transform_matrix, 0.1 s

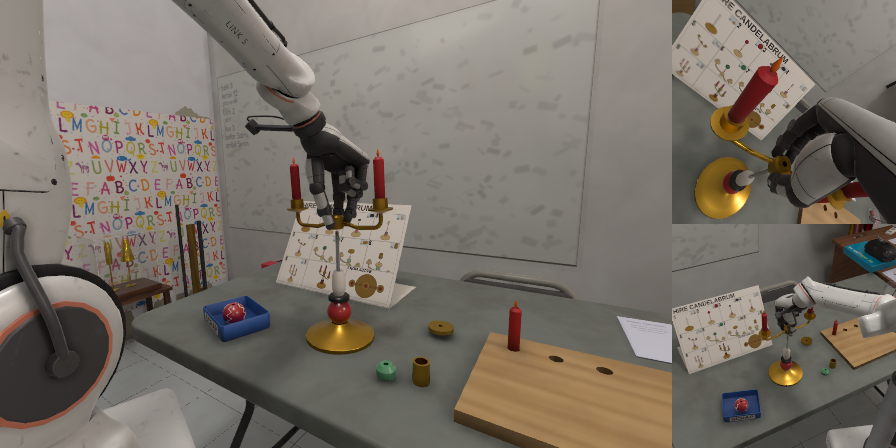R 545 280 272, 3 -11 -99, 94 34 -1, 22, tips 22 41 176, 34 84 178, 9 85 178, -15 60 80, -31 60 72. Base. Camera 127 -311 378, 57 81 -16, 81 -58 -3
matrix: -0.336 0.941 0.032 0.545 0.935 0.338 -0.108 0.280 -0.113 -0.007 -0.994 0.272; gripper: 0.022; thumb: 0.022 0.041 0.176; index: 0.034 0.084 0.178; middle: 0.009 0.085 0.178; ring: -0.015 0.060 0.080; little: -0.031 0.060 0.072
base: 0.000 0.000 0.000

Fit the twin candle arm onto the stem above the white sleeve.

matrix: -0.336 0.941 0.032 0.546 0.935 0.338 -0.108 0.280 -0.113 -0.007 -0.994 0.269; gripper: 0.007; thumb: 0.024 0.063 0.170; index: 0.032 0.073 0.174; middle: 0.008 0.074 0.173; ring: -0.015 0.061 0.080; little: -0.030 0.059 0.072
